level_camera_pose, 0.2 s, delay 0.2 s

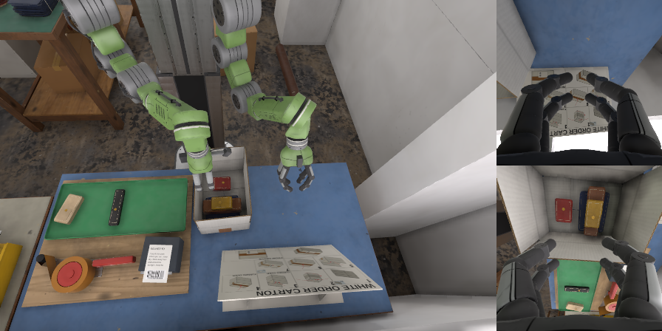R -108 679 329, 0 100 0, 19 0 -98, 69, tips 18 -42 147, 18 42 147, -18 42 146, -18 -42 146. L 189 681 303, 13 89 -43, 99 -10 9, 20, tips 18 18 147, 18 -18 146, -18 -18 146, -18 18 146. Base. Camera 1713, 5 88 47, 100 -5 0
R473670332500600500519500402069t500500500i500500500m500500500r500500500 L547670326513589457599490509020t500500500i500500500m500500500r500500500 B500500500

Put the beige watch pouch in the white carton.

R444672325500600500545500411069i500501500m500501500
